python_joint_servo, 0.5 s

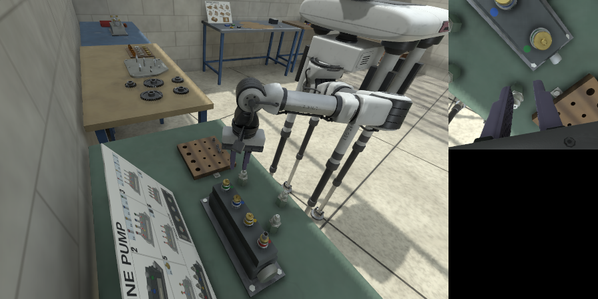R joints -64 104 84 99 76 93 90, 737 112 161, 1 1 -100, 80 -60 0, 25. Torso joints 584. Base. Camera 1063 439 596, -49 -60 -64, -81 58 8
arm.servo_j([-1.111, 1.819, 1.473, 1.727, 1.320, 1.625, 1.579])
arm.gripper.move(0.025)
torso.move(0.584)
base.move(0.000, 0.000, 0.000)

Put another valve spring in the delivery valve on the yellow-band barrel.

arm.servo_j([-0.999, 1.810, 1.502, 1.959, 1.328, 1.542, 1.250])
